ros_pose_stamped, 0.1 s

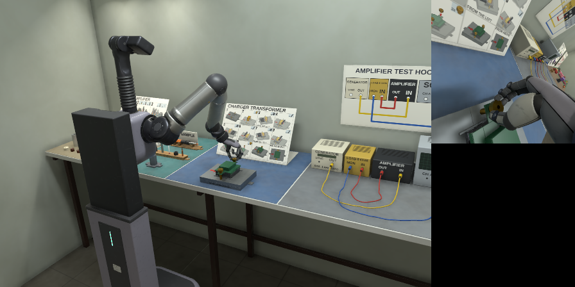R 426 -277 84, 0 1 -100, 52 -85 -1, 16, tips 12 24 104, 20 52 105, 5 54 105, -8 35 48. Base. Camera -986 -1073 766, 79 50 -35, 52 -85 -6
pose: {position: {x: 0.4263, y: -0.2768, z: 0.0843}, orientation: {x: -0.963, y: -0.271, z: 0.000, w: 0.004}}
gripper: {position: 0.0163}
thumb: {thumb_x: 0.0115, thumb_y: 0.0242, thumb_z: 0.1041}
index: {index_x: 0.0205, index_y: 0.0520, index_z: 0.1048}
middle: {middle_x: 0.0055, middle_y: 0.0542, middle_z: 0.1052}
ring: {ring_x: -0.0082, ring_y: 0.0346, ring_z: 0.0483}
base: {forward: 0.0000, left: 0.0000, turn_left: 0.000}

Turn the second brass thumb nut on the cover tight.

pose: {position: {x: 0.4255, y: -0.2781, z: 0.0845}, orientation: {x: -0.999, y: 0.040, z: 0.002, w: 0.002}}
gripper: {position: 0.0014}
thumb: {thumb_x: 0.0155, thumb_y: 0.0507, thumb_z: 0.0926}
index: {index_x: 0.0181, index_y: 0.0410, index_z: 0.1008}
middle: {middle_x: 0.0046, middle_y: 0.0397, middle_z: 0.0986}
ring: {ring_x: -0.0082, ring_y: 0.0352, ring_z: 0.0476}
base: {forward: 0.0000, left: -0.0001, turn_left: 0.000}
